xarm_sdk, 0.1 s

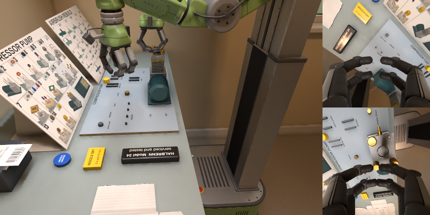R 385 13 997, 2 12 -99, -98 17 0, 10, tips 18 -13 131, 18 13 131, -18 7 130, -18 -5 130. L 490 238 1007, 0 0 -100, 65 -76 0, 15, tips 19 15 131, 18 -16 131, -18 -15 130, -18 15 130. Base. Camera 390 846 1278, -4 -83 -55, -100 5 0
right.set_servo_cartesian([385.1, 13.0, 997.0, -180.0, 6.8, -100.0])
right.set_gripper_position(68)
right.move_thumb(18.2, -12.9, 130.6)
right.move_index(18.4, 13.3, 131.3)
right.move_middle(-18.4, 6.9, 129.6)
right.move_ring(-18.4, -5.2, 130.0)
left.set_servo_cartesian([489.8, 238.1, 1007.0, -180.0, -0.1, 40.4])
left.set_gripper_position(100)
left.move_thumb(18.6, 15.4, 130.8)
left.move_index(18.4, -15.5, 130.8)
left.move_middle(-18.4, -15.3, 130.4)
left.move_ring(-18.4, 14.8, 130.3)
base.move(0.0, 0.0, 0.0)

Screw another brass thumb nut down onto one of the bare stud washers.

right.set_servo_cartesian([394.1, 10.2, 995.5, -180.0, 6.7, -129.0])
right.set_gripper_position(0)
right.move_thumb(18.2, -10.5, 128.7)
right.move_index(18.4, 4.9, 127.7)
right.move_middle(-18.4, 3.5, 127.4)
right.move_ring(-18.4, -1.1, 127.7)
left.set_servo_cartesian([490.3, 238.4, 1006.6, -180.0, 0.0, 40.4])
left.move_thumb(18.6, 15.2, 130.7)
left.move_index(18.4, -15.6, 131.0)
left.move_middle(-18.4, -14.5, 130.4)
left.move_ring(-18.4, 15.1, 130.5)
base.move(0.1, 0.0, 0.0)
